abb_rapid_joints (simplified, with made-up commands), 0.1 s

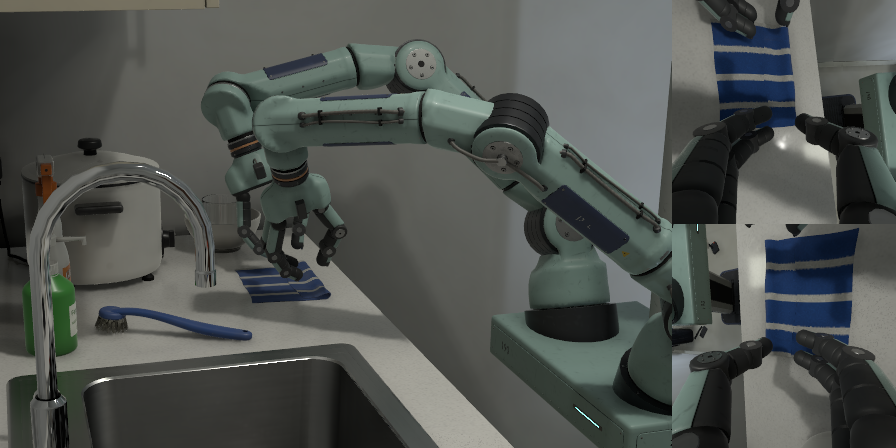R joints 8 34 4 69 -46 116 -32, 584 -300 963, -29 26 -92, 94 -8 -32, 29, tips 0 -26 176, 15 25 178, -15 25 178. L joints -24 51 13 59 -33 100 4, 580 -140 980, -25 -33 -91, -97 7 24, 28, tips 0 26 176, 15 -25 178, -15 -25 178. Torso joints 373. Camera 1055 1606 1544, -28 -92 -27, -96 29 1
T_ROB_R: MoveAbsJ [7.6,33.8,3.7,68.6,-45.9,116.0,-32.3], v10, fine, tool0;
T_ROB_R: g_MoveTo 28.7;
T_ROB_R: Set_thumb [0.0,-26.5,176.5];
T_ROB_R: Set_index [15.2,24.8,178.0];
T_ROB_R: Set_middle [-15.2,24.7,178.1];
T_ROB_L: MoveAbsJ [-24.2,51.2,12.9,58.8,-32.9,99.7,4.4], v10, fine, tool0;
T_ROB_L: g_MoveTo 28.4;
T_ROB_L: Set_thumb [0.0,26.1,176.5];
T_ROB_L: Set_index [15.2,-24.7,177.9];
T_ROB_L: Set_middle [-15.2,-24.9,178.3];
Set_torso [373.1];

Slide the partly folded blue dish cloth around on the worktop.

T_ROB_R: MoveAbsJ [6.1,30.9,1.9,71.1,-42.6,111.9,-19.4], v150, fine, tool0;
T_ROB_R: g_MoveTo 28.8;
T_ROB_R: Set_thumb [0.0,-26.6,176.5];
T_ROB_R: Set_index [15.2,25.4,178.1];
T_ROB_R: Set_middle [-15.2,23.9,178.1];
T_ROB_L: MoveAbsJ [-20.8,41.9,14.6,71.9,-27.2,86.9,8.4], v600, fine, tool0;
T_ROB_L: g_MoveTo 29.0;
T_ROB_L: Set_thumb [0.0,26.9,176.7];
T_ROB_L: Set_index [15.2,-25.0,178.0];
T_ROB_L: Set_middle [-15.2,-24.4,177.8];
